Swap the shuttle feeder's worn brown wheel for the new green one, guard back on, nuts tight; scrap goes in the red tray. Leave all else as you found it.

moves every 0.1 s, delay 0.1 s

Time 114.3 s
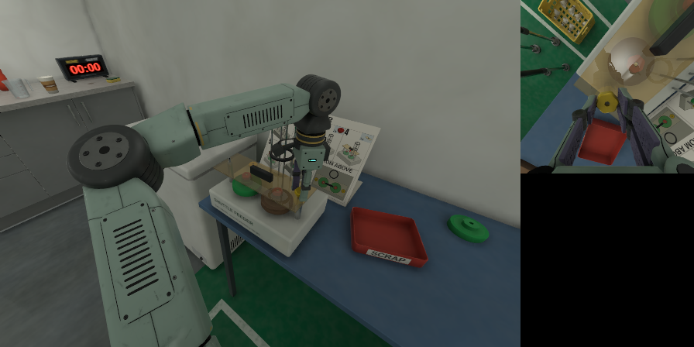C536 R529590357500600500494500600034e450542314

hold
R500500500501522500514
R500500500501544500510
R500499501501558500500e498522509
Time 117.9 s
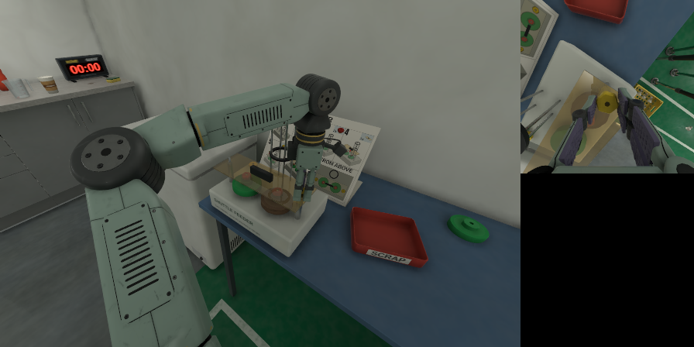C536 R529590357500600499502499400034e450543315

R500496500500436500500e500501501
R500496500500436499500e499499499
R500496500500436499500e500500500
R501496500500439499500e500497498
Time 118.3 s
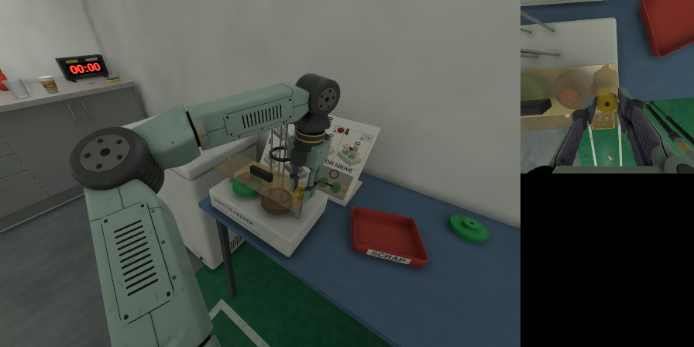C536 R529590357500600500579500439034e450543314

R501496500500437499500e500500500
R500496500500438499500e500500500
R500496500500438499500e500500500
R500496500500437499500e500502501
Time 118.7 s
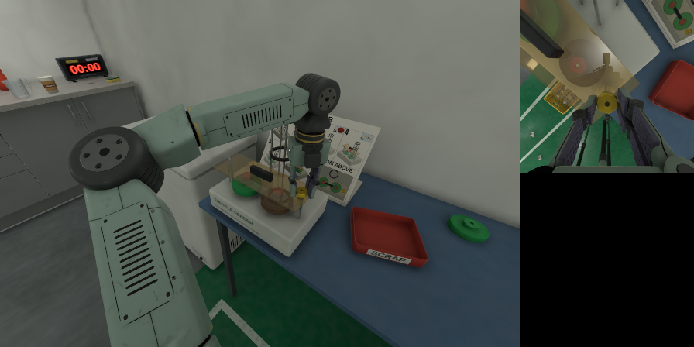C536 R529590357500600500597500523034e450543314

R500496500500437499500e500498499
R501496500500437500500e500499500
R500496500500438500500e500496498
R500496500501446500500e501491495
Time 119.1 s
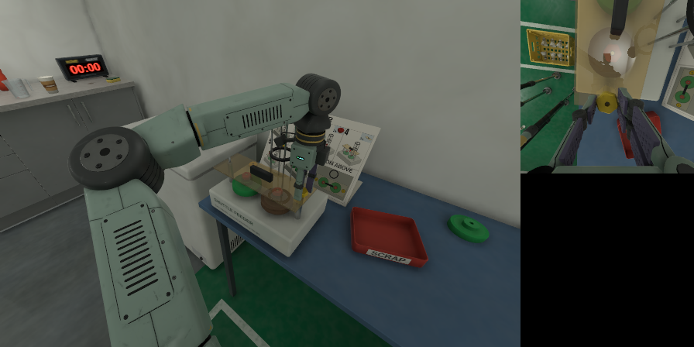C536 R529590357500600500544500590034e450543314

R500496500501456500500
R500500500500474500500
hold
hold
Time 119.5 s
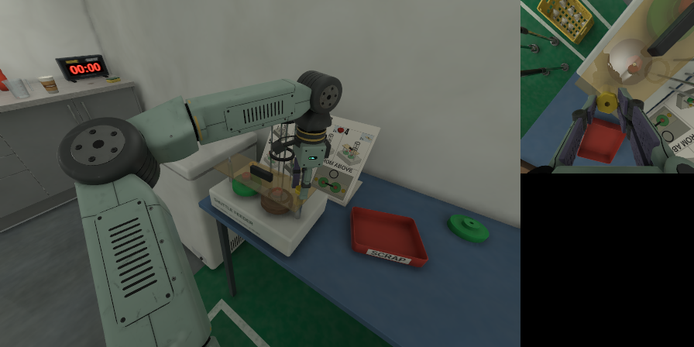C536 R529589357500600501493499600034e451539312

hold
R500496500500500500500
R501491501
R507485504500501500500
R514483510500504500500
